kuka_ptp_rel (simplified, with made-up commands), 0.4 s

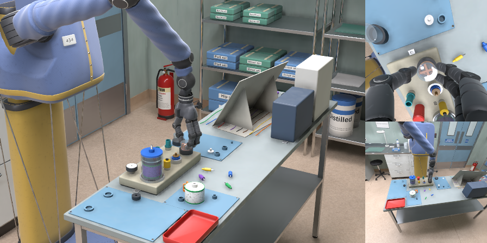R joints 114 6 -136 109 -43 10 -150, 673 33 58, 0 0 -100, 92 -39 0, 44, tips 0 -34 177, 15 33 178, -15 33 179. Torso joints 804. Base. Camera 1766 -1875 1052, -46 80 -38, 87 50 0

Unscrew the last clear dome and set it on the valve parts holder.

PTP_REL {A1 -4.26, A2 3.50, A3 6.40, A4 -1.02, A5 -7.62, A6 -1.56, A7 38.92}
GRIP(49.7)
SET_thumb({thumb_x 0.0, thumb_y -1.0, thumb_z 0.1})
SET_index({index_x 0.0, index_y 2.0, index_z 0.0})
SET_middle({middle_x 0.0, middle_y 2.4, middle_z 0.0})
